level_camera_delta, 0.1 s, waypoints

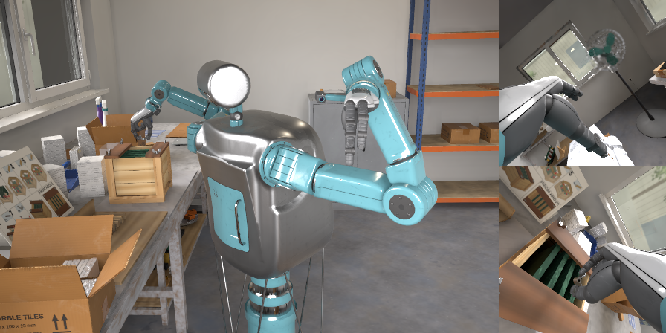R -449 417 1950, 4 97 26, -99 0 16, 14, tips 15 29 124, 15 71 125, 7 45 63. L 175 218 839, -16 85 -50, 11 51 85, 96, tips 15 12 123, 21 -106 124, 4 -106 125. Base. Camera 666, -1 27 96, 100 3 0

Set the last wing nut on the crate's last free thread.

R549499569505500499486t501508498i501492498m500500500 L500500500500500500500t500500500 B500500500
